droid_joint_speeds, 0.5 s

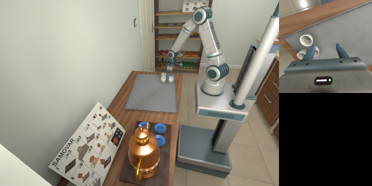R joints 40 25 10 129 -5 22 -18, 407 -201 128, 9 -1 -100, 15 99 0, 71. Torso joints 565. Camera 304 965 827, 27 -75 -61, -96 -28 -8

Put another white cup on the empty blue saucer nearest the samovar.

[0.36, 0.21, 0.03, -0.23, -0.04, 0.03, -0.24, 0.35, 0.000]
